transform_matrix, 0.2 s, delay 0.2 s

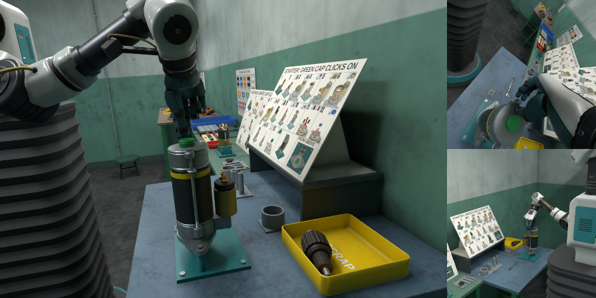R 487 -408 251, 6 -4 -100, 8 100 -4, 16, tips 15 31 124, 24 62 126, 6 62 125, -10 40 66, -22 39 59. Base. Camera 461 -973 361, 18 95 -25, 98 -20 -7
matrix: -0.995 0.078 0.060 0.487 0.076 0.996 -0.043 -0.408 -0.063 -0.039 -0.997 0.251; gripper: 0.016; thumb: 0.015 0.031 0.124; index: 0.024 0.062 0.126; middle: 0.006 0.062 0.125; ring: -0.010 0.040 0.066; little: -0.022 0.039 0.059
base: 0.000 0.000 0.000

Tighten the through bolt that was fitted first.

matrix: -0.995 0.080 0.060 0.488 0.078 0.996 -0.038 -0.408 -0.063 -0.033 -0.997 0.250; gripper: 0.009; thumb: 0.015 0.035 0.124; index: 0.024 0.057 0.126; middle: 0.006 0.058 0.125; ring: -0.010 0.040 0.065
